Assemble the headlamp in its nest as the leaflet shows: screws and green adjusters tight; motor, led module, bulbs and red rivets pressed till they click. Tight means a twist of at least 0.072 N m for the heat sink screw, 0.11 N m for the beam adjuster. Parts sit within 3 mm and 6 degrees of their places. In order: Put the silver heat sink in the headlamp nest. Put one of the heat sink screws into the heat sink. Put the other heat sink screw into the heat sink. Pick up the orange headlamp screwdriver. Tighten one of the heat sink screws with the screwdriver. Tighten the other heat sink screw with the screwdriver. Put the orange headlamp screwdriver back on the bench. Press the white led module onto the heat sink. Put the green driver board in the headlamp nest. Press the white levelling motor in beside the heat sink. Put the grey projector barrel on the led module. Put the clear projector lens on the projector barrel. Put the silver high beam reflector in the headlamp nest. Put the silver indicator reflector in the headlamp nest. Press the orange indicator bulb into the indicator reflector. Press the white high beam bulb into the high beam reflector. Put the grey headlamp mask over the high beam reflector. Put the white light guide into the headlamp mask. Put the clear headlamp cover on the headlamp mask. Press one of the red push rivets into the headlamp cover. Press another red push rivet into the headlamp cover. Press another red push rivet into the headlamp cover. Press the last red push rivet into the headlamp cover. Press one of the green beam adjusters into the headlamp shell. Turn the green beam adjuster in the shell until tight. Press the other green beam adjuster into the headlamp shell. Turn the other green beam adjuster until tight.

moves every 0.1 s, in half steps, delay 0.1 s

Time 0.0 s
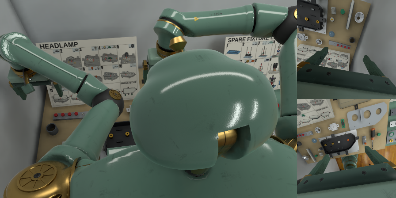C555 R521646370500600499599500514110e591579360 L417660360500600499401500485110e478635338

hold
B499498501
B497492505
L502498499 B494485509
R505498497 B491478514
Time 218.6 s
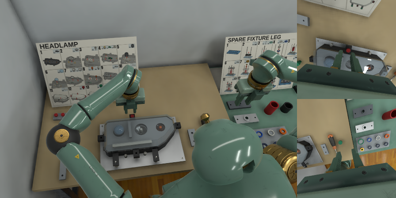C555 R600677371500600500599500515032e668643359 L489699374500600500600500508025e446647313

L373498506498556499500
L371508507500560500500
L373510506500560500500
L371512505500562500500
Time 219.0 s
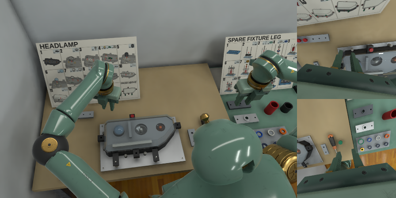C555 R600677371500600500599500515032e668643359 L462699375500600500595499467025e440646306

L373514506500562500500
L381516506500558500500
L392518505500550500500
L409522504501540502500
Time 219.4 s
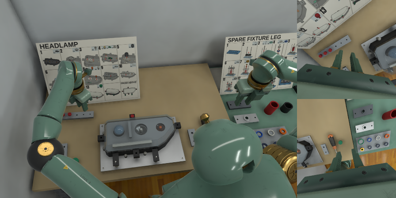C555 R600677371500600500599500515032e668643359 L435702377501600499571499430025e439649305

L434530503501526502500
L458534502499514502500
L479530502
L493522502
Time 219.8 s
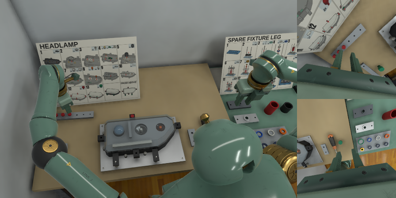C555 R600677371500600500599500515032e668643359 L422708378501600499559499419025e439652307

L500510500
hold
hold
hold
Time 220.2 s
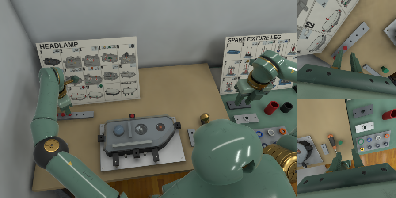C555 R600677371500600500599500515032e668643359 L422711378500600499558499419025e439654308

hold
L501512502502500501504
L500528506
L500536506
L502536507
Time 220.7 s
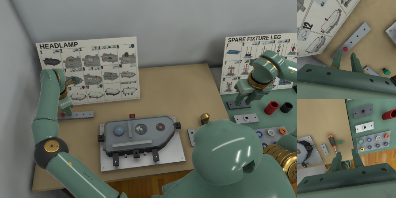C555 R600677370500600500599500515032e668643359 L422714379500600500558500419029e439655308

L501530504
L500522500
hold
L501502498
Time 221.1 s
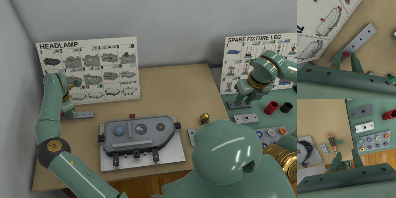C555 R600677371500600500599500515032e668643359 L422721380500600500558500419029e439659309

hold
hold
L500498500500500500472
hold
hold
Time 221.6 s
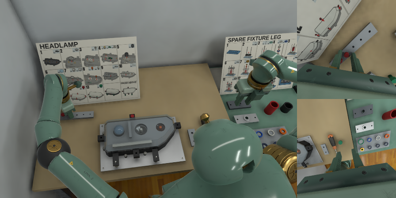C555 R600677371500600500599500515032e668643359 L422721380500600500559500419017e439659309

hold
L501490498
L502472499
L513452498
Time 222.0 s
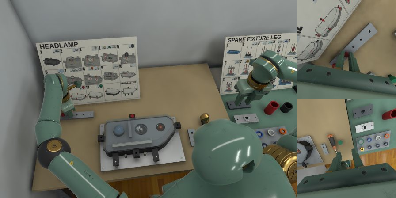C555 R600677371500600500599500515032e668643359 L422720380500600500558500419015e439659309

L533440495500502500500
L559438490500506500500
L587444488500510500500
L608456486500514500500
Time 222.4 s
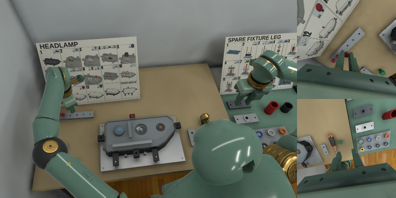C555 R600677371500600500599500515032e668643359 L429709379500600501557501418015e439652306

L620468483499514498500
L626474483499516498500
L628476484498516499500
L627476486498514499500
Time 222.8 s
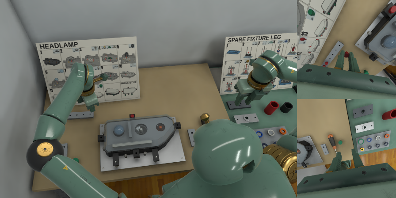C555 R600677371500600500599500515032e668643359 L454701376499600501547501412015e439646304

L627478486501514498500
L628478484501516498500
L626476483501516498500
L627476486501516498500
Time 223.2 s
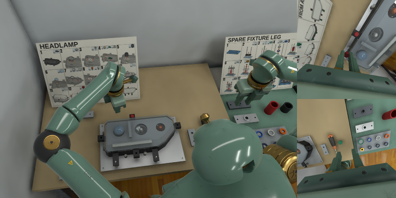C555 R600677371500600500599499515032e668643359 L485695371499600501536501407015e447641311

L627478486499516498500
L628478484498516499500
L628478484500514500500
L626482483501514498500
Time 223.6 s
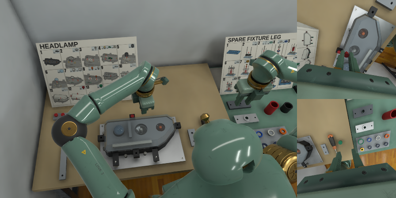C555 R600677371500600500599499515032e668643359 L509691368499600500526500403015e456638319

L624490485501514498500
L612506488501512498500
L591530489501508498500
L563548492501504498500
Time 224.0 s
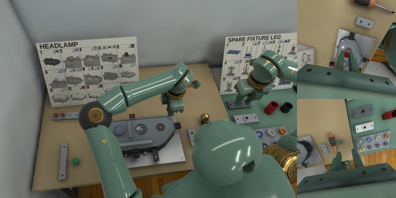C555 R600677371500600500599500515032e668643359 L537690365499600500516500401015e476637330

L530554496501502498500
L511548499
L502534499
L501520498
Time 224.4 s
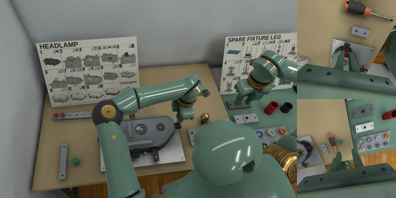C555 R600677371500600500599500515032e668643359 L543700364500600500514500401015e478642333

L500508500
hold
hold
hold
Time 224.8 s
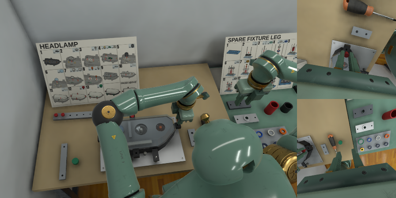C555 R600677371500600500599500515032e668643359 L543703364500600500514500401015e478643333

hold
L500506500
L500514500
L500520500
L500522500
L501526498
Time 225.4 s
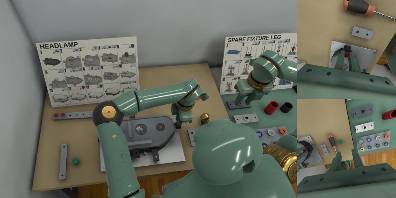C555 R600677371500600500599500515032e668643359 L543706364500600500514500401015e477646334

L501530498
L500526500
L500516500
L500510500
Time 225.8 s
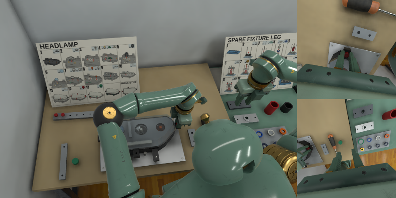C555 R600677371500600500599500515032e668643359 L544711364500600500514500401015e477648335

L499508502
L499504502
L499500502
L499498502
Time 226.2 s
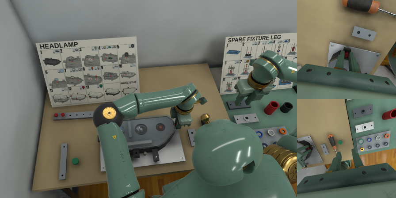C555 R600677370500600500599500515032e668643359 L543711364500600500514500401015e477648335

hold
hold
L500498500502500501515
L500498500502500501510
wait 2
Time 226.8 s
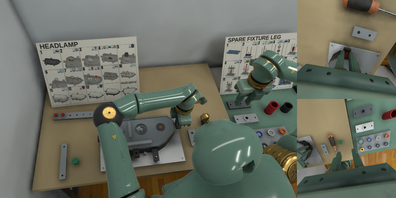C555 R600677371500600500599500515032e668643359 L543711364500600500514500401015e477648335

hold
L500500500
L500490500
L501472498
L494450498
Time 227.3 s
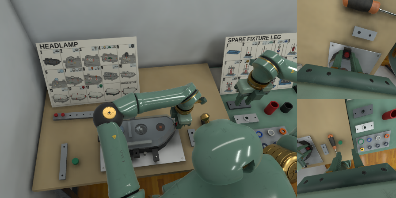C555 R600677371500600500599500515032e668643359 L543711364500600501514500401025e477648335

L484434499
L453440503
L412458507
L381480508498502499500
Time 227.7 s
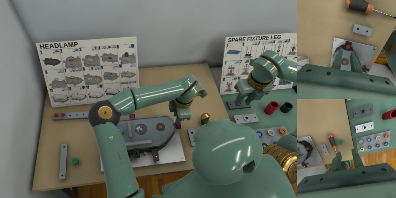C555 R600677371500600500599500515032e668643359 L539699365500600501514501401025e474640331

L372494510
L372502510
L369504511
L367506511499502502500
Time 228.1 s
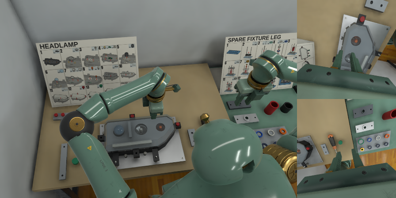C555 R600677371500600500599500515032e668643359 L512696367501600501513501401025e456640320

L367506511
L369506511
L367506511
L367506511498502501500
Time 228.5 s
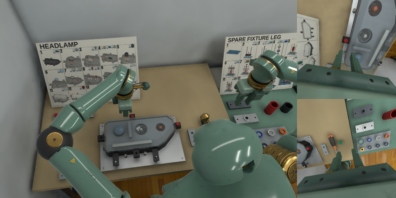C555 R600677371500600500599500515032e668643359 L484698370501600501512501401025e444641309

L370506509
L371506512
L369504511
L372506510501502502500
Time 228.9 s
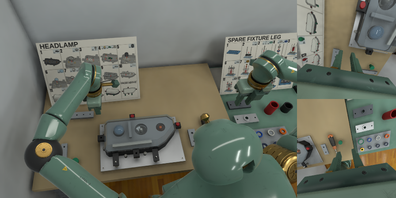C555 R600677371500600500599500515032e668643359 L455699373501600500511500401025e439643302

L372508510
L382512511
L398518511499500502500
L421528508
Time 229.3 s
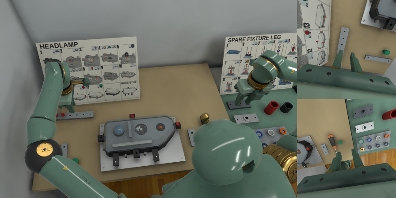C555 R600677371500600501599500515032e668643359 L428701376501600500511500401025e439646304

L444536504
L466536502
L487530502
L498520501
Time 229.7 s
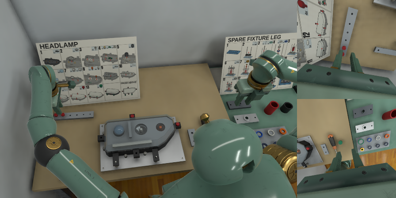C555 R600677371500600500599500515032e668643359 L414709377500600500511500401025e440653309

hold
hold
hold
hold
hold
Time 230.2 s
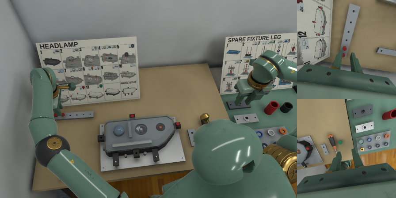C555 R600677371500600500599500515032e668643359 L414711377500600500511500401025e440654309

L501512504500502500504
L500526506
L500536508
L500538506
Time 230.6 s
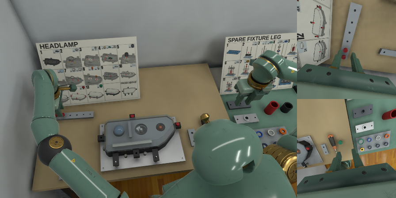C555 R600677371500600500599500515032e668643359 L414715378500600500510500400029e441655310

L501530504
L500520500
L500510500
hold
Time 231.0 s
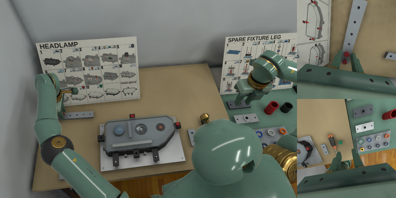C555 R600677371500600500599500515032e668643359 L414721379500600500510500400029e441659312

hold
hold
L501498498500500500472
hold
hold
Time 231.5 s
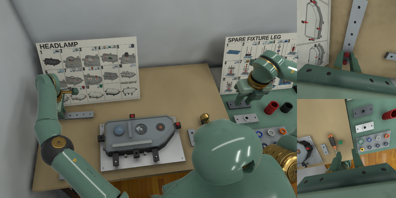C555 R600677371500600500599500515032e668643359 L414720379500600500510500400014e441659312

R500500500
L501496498
L501480498
L508458494500504500500
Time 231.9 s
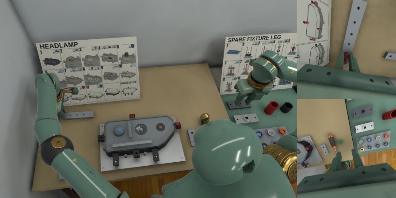C555 R600677371500600500599500515032e668643359 L414720379500600500510500400015e441659312

L523440486500510500500
L546438472501522498500
L570442460501538498500
L588452451499548498500
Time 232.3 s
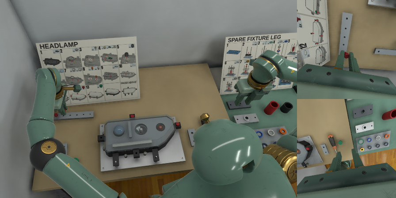C555 R600677371500600500599500515032e668643359 L424706374499600501493501400015e437649302

L600462444498554499500
L605470442498556499500
L605472442499556498500
L605472442497556497500
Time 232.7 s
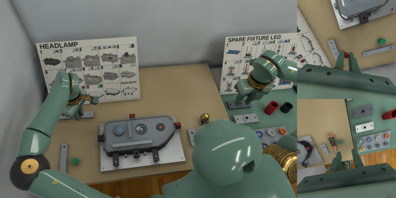C555 R600677371500600500599500515032e668643359 L443700363499600501458501409015e433644292

L605472442497556497500
L608472440499558498500
L608474440498556499500
L605474442498556499500
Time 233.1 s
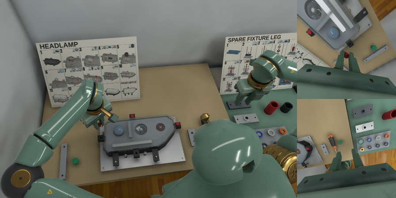C555 R600677371500600500599500515032e668643359 L466694350500600501424500435015e432640285

L604474443499556498500
L607482442499554498500
L602496445498550499500
L587518453498542499500
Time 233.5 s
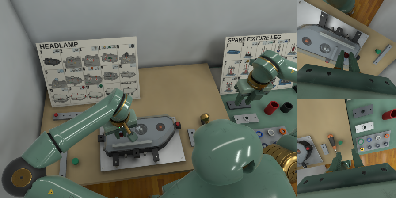C555 R600677371500600500599500515032e668643359 L488690338499600501405500470015e435636287

L562544466499526498500
L537558480499512498500
L515556492499504498500
L505546497
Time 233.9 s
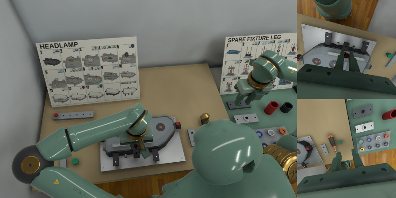C555 R600677371500600500599500515032e668643359 L499699331500600500401500486015e437637294

L500532500
L500518500
hold
L501500498
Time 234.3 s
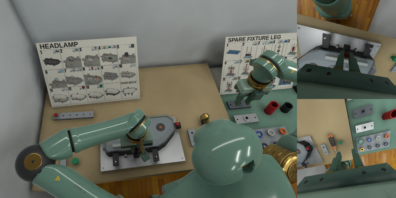C555 R600677371500600500599500515032e668643359 L499705331500600500401500486015e436641296

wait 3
L502502494
L502506492
L502512494
L501518496
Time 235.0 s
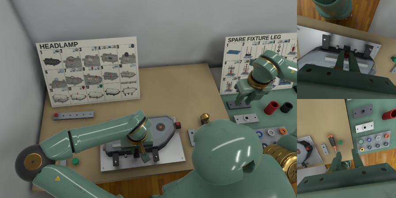C555 R600677371500600500599500515032e668643359 L500706330500600500401500486015e436641296

L501524498
L500524500
L500524500
L496526499
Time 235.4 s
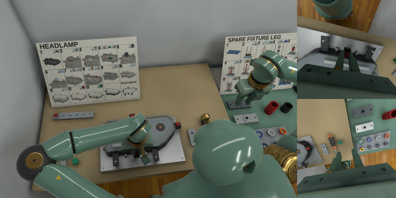C555 R601677370500600501599500515032e668643359 L500709330501600500401501486015e436643297

L494526498
hold
L495512496
L495506496
